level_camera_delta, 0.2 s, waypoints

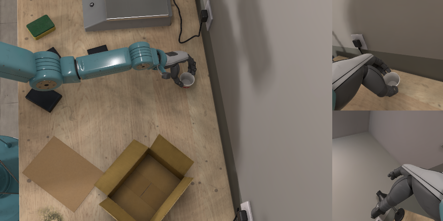R -366 799 -103, 88 -7 46, 44 -20 -88, 96, tips 15 -12 123, 21 106 124, 4 106 125. L 167 1199 554, 42 84 -33, -63 0 -78, 42, tips 15 -16 124, 21 -74 125, 4 -72 125. Camera 1278, 8 94 34, 100 -8 0

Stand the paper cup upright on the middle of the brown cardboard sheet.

R500500500500500500500 L497499497500500499497t500499501i500501500m500500499
